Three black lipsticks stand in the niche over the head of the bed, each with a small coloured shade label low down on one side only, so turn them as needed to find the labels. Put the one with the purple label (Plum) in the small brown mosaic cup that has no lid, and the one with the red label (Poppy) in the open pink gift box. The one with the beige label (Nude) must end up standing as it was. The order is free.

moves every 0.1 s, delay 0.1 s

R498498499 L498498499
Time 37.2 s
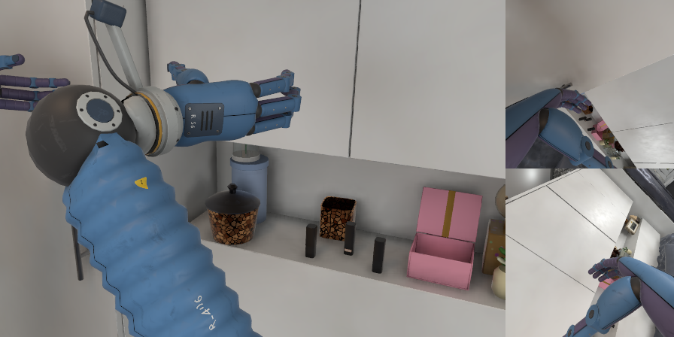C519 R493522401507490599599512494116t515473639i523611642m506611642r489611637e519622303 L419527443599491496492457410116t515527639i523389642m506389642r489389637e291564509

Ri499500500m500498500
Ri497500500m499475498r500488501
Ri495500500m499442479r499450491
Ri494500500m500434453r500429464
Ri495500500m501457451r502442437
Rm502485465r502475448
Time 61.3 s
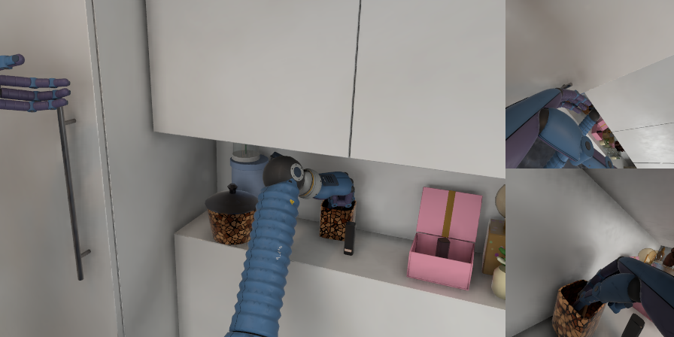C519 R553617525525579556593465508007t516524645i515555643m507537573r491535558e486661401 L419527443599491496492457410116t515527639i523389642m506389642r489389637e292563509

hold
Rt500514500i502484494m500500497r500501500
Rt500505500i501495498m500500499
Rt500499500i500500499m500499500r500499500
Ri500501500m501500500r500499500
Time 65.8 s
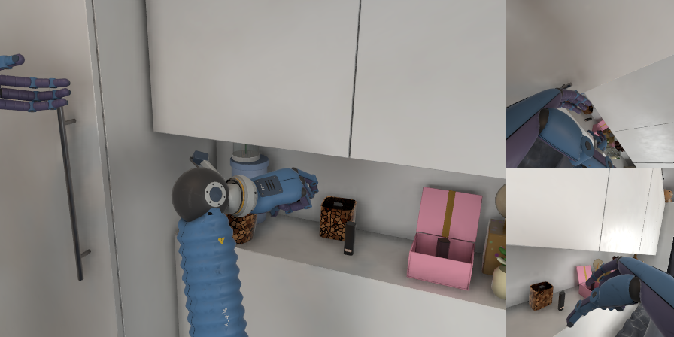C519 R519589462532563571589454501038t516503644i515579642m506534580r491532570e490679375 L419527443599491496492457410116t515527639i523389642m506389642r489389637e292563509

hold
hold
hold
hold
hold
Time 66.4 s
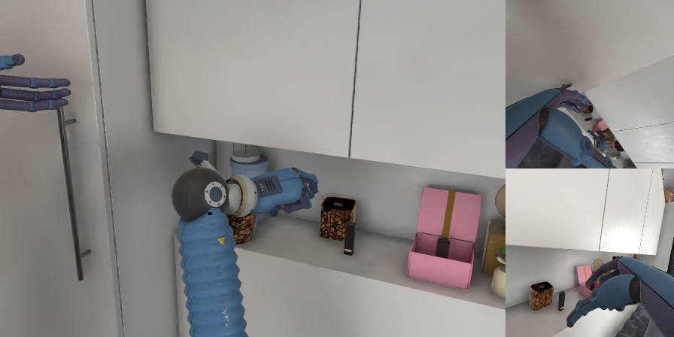C519 R519589462532563571589454501038t516503644i515579642m506534580r491532570e490679375 L419527443599491496492457410116t515527639i523389642m506389642r489389637e292563509

done
